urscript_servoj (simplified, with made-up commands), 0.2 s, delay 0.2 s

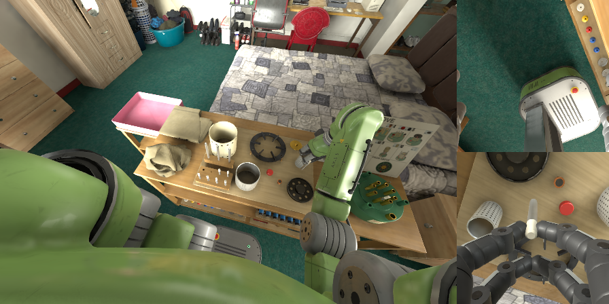R joints 5 -24 92 56 116 160 -13, 485 -212 242, 12 8 -99, -50 87 1, 5, tips 18 -11 146, 18 10 146, -18 4 146, -18 -7 146. L joints 90 -35 67 72 47 -130 108, 83 528 59, 0 0 -100, 87 -50 0, 126, tips 18 74 147, 18 -74 147, -18 -74 147, -18 74 147. Torso joints 749. Base. Camera 98 19 782, 51 14 -85, 26 -97 0
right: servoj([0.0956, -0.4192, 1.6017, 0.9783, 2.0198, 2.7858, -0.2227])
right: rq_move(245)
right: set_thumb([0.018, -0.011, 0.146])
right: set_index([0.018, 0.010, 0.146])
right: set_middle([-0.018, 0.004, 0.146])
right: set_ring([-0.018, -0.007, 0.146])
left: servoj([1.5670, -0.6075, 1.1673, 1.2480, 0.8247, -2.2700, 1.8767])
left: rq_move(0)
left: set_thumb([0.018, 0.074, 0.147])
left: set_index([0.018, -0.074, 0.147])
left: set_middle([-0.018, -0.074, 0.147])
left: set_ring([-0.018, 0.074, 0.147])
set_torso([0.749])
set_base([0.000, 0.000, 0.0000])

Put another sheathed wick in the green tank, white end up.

right: servoj([0.4010, -0.2735, 1.5558, 0.8319, 2.0918, 2.7304, -0.4694])
right: rq_move(255)
right: set_thumb([0.018, -0.002, 0.142])
right: set_index([0.018, -0.005, 0.139])
right: set_middle([-0.018, -0.011, 0.138])
right: set_ring([-0.018, 0.008, 0.139])
left: servoj([1.5663, -0.6083, 1.1685, 1.2489, 0.8245, -2.2711, 1.8780])
set_base([0.000, 0.000, 0.0001])
